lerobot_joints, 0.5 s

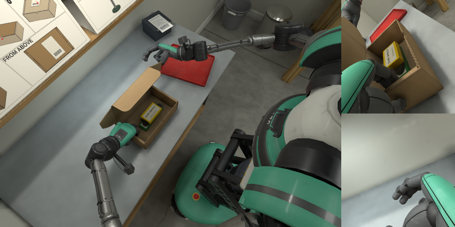R joints 41 50 -59 102 9 -30 124, 584 -113 140, 40 75 -53, 88 -47 0, 45, tips 15 17 124, 24 77 126, 6 77 125, -10 40 66, -21 39 60. L joints 62 55 -84 84 125 -48 -87, 470 170 45, 10 -18 -98, -1 98 -18, 3, tips 15 -41 123, 25 -59 124, 5 -60 124, -10 -43 56, -22 -42 51. Torso joints 316. Base. Camera 227 320 814, 20 -38 -90, -83 -55 5
{"right_j1.pos": 40.6, "right_j2.pos": 49.7, "right_j3.pos": -59.4, "right_j4.pos": 101.9, "right_j5.pos": 8.7, "right_j6.pos": -30.5, "right_j7.pos": 124.3, "right_grip.pos": 47, "right_thumb_x.pos": 14.6, "right_thumb_y.pos": 17.1, "right_thumb_z.pos": 124.1, "right_index_x.pos": 23.9, "right_index_y.pos": 77.0, "right_index_z.pos": 125.8, "right_middle_x.pos": 6.3, "right_middle_y.pos": 77.3, "right_middle_z.pos": 125.2, "right_ring_x.pos": -9.8, "right_ring_y.pos": 40.3, "right_ring_z.pos": 65.9, "right_little_x.pos": -21.0, "right_little_y.pos": 38.8, "right_little_z.pos": 59.7, "left_j1.pos": 62.3, "left_j2.pos": 54.8, "left_j3.pos": -83.9, "left_j4.pos": 84.4, "left_j5.pos": 124.6, "left_j6.pos": -48.4, "left_j7.pos": -87.2, "left_grip.pos": 4, "left_thumb_x.pos": 15.0, "left_thumb_y.pos": -41.1, "left_thumb_z.pos": 123.2, "left_index_x.pos": 24.6, "left_index_y.pos": -58.9, "left_index_z.pos": 124.4, "left_middle_x.pos": 4.7, "left_middle_y.pos": -60.1, "left_middle_z.pos": 124.1, "left_ring_x.pos": -9.8, "left_ring_y.pos": -43.2, "left_ring_z.pos": 55.7, "left_little_x.pos": -21.5, "left_little_y.pos": -42.0, "left_little_z.pos": 51.1, "t1.pos": 315.8, "forward.pos": 0.0, "left.pos": 0.0, "turn_left.pos": 0.0}

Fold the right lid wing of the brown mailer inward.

{"right_j1.pos": 30.4, "right_j2.pos": 46.6, "right_j3.pos": -54.4, "right_j4.pos": 113.5, "right_j5.pos": -7.8, "right_j6.pos": -50.1, "right_j7.pos": 135.8, "right_grip.pos": 48, "right_thumb_x.pos": 14.8, "right_thumb_y.pos": 16.4, "right_thumb_z.pos": 124.6, "right_index_x.pos": 23.9, "right_index_y.pos": 77.0, "right_index_z.pos": 125.8, "right_middle_x.pos": 6.3, "right_middle_y.pos": 77.6, "right_middle_z.pos": 125.8, "right_ring_x.pos": -9.9, "right_ring_y.pos": 40.5, "right_ring_z.pos": 65.9, "right_little_x.pos": -20.7, "right_little_y.pos": 38.7, "right_little_z.pos": 59.7, "left_j1.pos": 61.6, "left_j2.pos": 53.8, "left_j3.pos": -84.2, "left_j4.pos": 83.1, "left_j5.pos": 124.6, "left_j6.pos": -48.2, "left_j7.pos": -87.9, "left_grip.pos": 0, "left_thumb_x.pos": 19.5, "left_thumb_y.pos": -72.0, "left_thumb_z.pos": 107.3, "left_index_x.pos": 21.4, "left_index_y.pos": -44.1, "left_index_z.pos": 118.6, "left_middle_x.pos": 4.9, "left_middle_y.pos": -46.2, "left_middle_z.pos": 117.6, "left_ring_x.pos": -10.0, "left_ring_y.pos": -42.8, "left_ring_z.pos": 55.7, "left_little_x.pos": -21.1, "left_little_y.pos": -41.9, "left_little_z.pos": 51.4, "t1.pos": 314.6, "forward.pos": 0.0, "left.pos": 0.1, "turn_left.pos": 0.0}
